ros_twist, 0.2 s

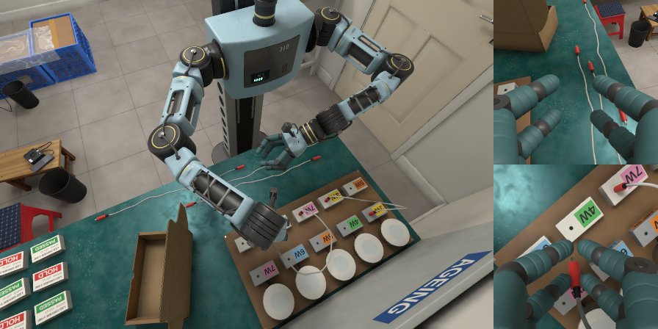R 565 -234 166, -9 27 -96, 63 76 15, 2, tips 19 -9 131, 19 9 131, -19 11 132, -19 -11 132. L 380 -158 196, -12 -84 -53, -97 20 -11, 28, tips 19 22 131, 19 -22 131, -19 -22 131, -19 22 131. Base. Camera 660 -373 816, -41 22 -88, 45 89 2

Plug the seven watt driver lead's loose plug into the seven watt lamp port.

right_twist: {linear: {x: 0.102, y: -0.097, z: -0.034}, angular: {x: -0.41, y: -0.52, z: 0.08}}
right_gripper: {position: 0.002}
right_thumb: {thumb_x: 0.000, thumb_y: 0.000, thumb_z: 0.000}
right_index: {index_x: 0.000, index_y: 0.000, index_z: 0.000}
right_middle: {middle_x: 0.000, middle_y: -0.005, middle_z: -0.005}
right_ring: {ring_x: 0.000, ring_y: 0.005, ring_z: 0.000}
left_twist: {linear: {x: -0.058, y: -0.100, z: -0.008}, angular: {x: -0.22, y: 0.20, z: 0.19}}
left_gripper: {position: 0.028}
left_thumb: {thumb_x: 0.000, thumb_y: 0.000, thumb_z: 0.000}
left_index: {index_x: 0.000, index_y: 0.000, index_z: 0.000}
left_middle: {middle_x: 0.000, middle_y: 0.000, middle_z: 0.000}
left_ring: {ring_x: 0.000, ring_y: 0.000, ring_z: 0.000}
cmd_vel: {linear: {x: 0.000, y: 0.000}, angular: {z: 0.00}}
